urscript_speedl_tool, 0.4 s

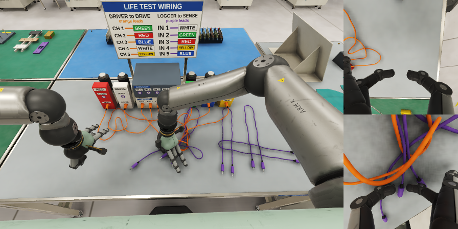R -24 689 280, -4 97 -26, 71 -15 -69, 20, tips 0 -19 128, 23 98 133, 0 18 131, -23 99 132. L -318 559 236, -17 97 16, -31 10 -94, 24, tips 0 21 129, 23 -102 129, 0 -20 131, -23 -103 129. Base. Head -2 53. Camera 693, 0 80 60, 100 0 0

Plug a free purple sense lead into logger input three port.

speedl(in_tool([0.000, 0.000, 0.000, 0.00, 0.00, 0.00]), a=5) # right
rq_move(233) # right
set_thumb([0.000, 0.013, 0.000]) # right
set_index([0.000, 0.000, 0.000]) # right
set_middle([0.000, -0.014, 0.001]) # right
set_ring([0.000, 0.000, 0.000]) # right
speedl(in_tool([0.000, 0.000, 0.000, 0.00, 0.00, 0.00]), a=5) # left
rq_move(208) # left
set_thumb([0.000, 0.000, 0.000]) # left
set_index([0.000, 0.000, 0.000]) # left
set_middle([0.000, 0.000, 0.000]) # left
set_ring([0.000, 0.000, 0.000]) # left
set_base([0.000, 0.000, 0.000])
set_head([0.00, 0.00])
